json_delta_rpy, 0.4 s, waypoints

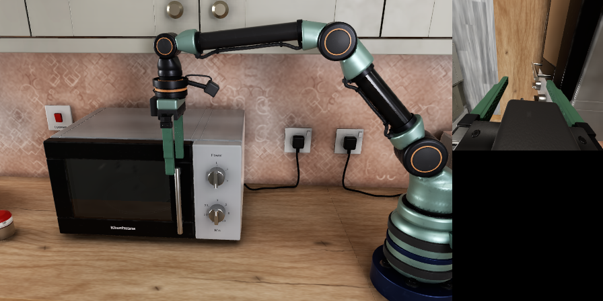R 509 -52 208, 0 0 -100, -2 -100 0, 80. Camera 352 642 490, 7 -94 -35, -100 -7 0

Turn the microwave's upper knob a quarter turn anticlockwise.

{"arm": {"position": {"x": -51.9, "y": 15.2, "z": -7.7}, "rotation": {"roll": 0.0, "pitch": -0.1, "yaw": 0.1}}}
